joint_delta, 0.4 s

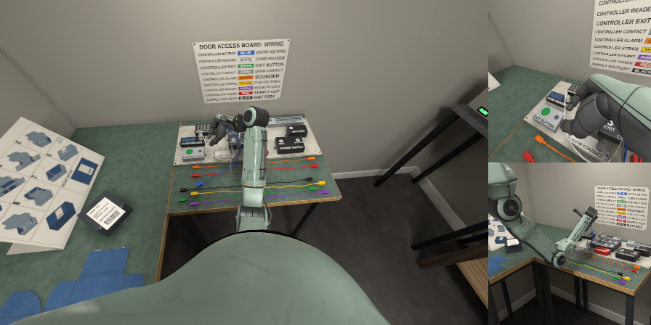R joints -10 29 98 42 -95 10, 621 289 982, -33 52 -79, 86 50 -3, 12, tips 19 35 149, 20 78 150, 8 53 89, -13 48 80. Torso joints 596. Base. Head 14 53. Camera 102 18 1568, 58 14 -80, 23 -97 0

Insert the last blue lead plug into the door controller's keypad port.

R504402607571443482499t500500500i500500500m500500500r500500500 B500500500 E499500
